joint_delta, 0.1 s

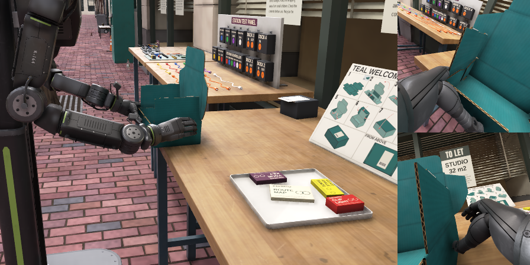R joints -23 4 2 95 133 -29 -81, 424 -143 868, 59 72 -36, 77 -38 51, 55, tips 8 6 104, 18 73 106, 4 73 105, -10 73 102, -23 74 91. L joints -27 20 -38 113 116 46 -29, 344 79 847, 66 -56 -50, -61 -79 9, 81, tips 13 19 99, 17 -103 97, 3 -101 99, -11 -99 97, -24 -96 80. Torso joints 823. Base. Camera 156 -1387 1236, 24 93 -29, 97 -25 1

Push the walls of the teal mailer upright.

R493431539486511446386490t505511501i500493500m500496500r500497500l500497500 L504500496498504494497500t500501500i502517506m501504501r500500500l500500501 B500500500
